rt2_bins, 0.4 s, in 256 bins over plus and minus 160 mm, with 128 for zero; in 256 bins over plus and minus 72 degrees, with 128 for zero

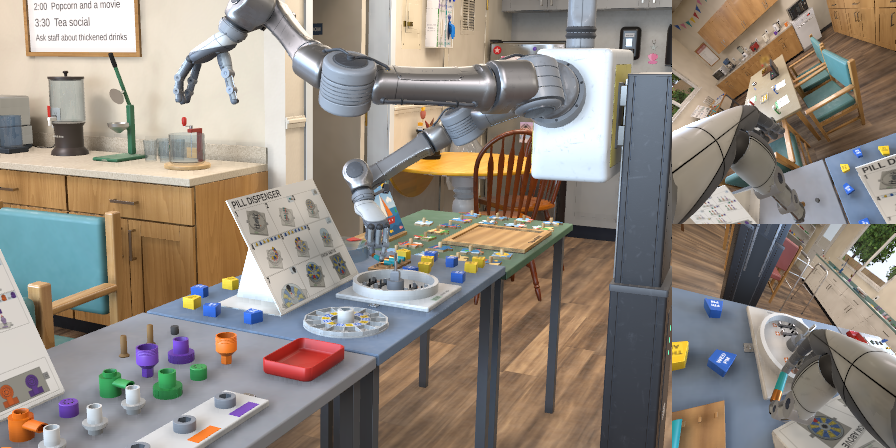R 592 -125 71, 0 -1 -100, -74 67 -1, 29, tips 13 18 134, 16 79 135, 7 48 68, -11 46 60. L 780 378 510, 0 0 -100, -98 -17 0, 104, tips 9 10 133, 25 -112 135, 6 -113 135, -11 -113 131. Base. Camera -313 1921 600, 44 -88 -20, -89 -45 0

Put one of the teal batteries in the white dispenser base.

0 110 198 128 128 128 61 220 128 128 128 128 128 128 128 128 128 128 128 128 128 128 128 128 128 128 0 128 128 128 128 128 128 128 128 128 128 128 128 128 128 128
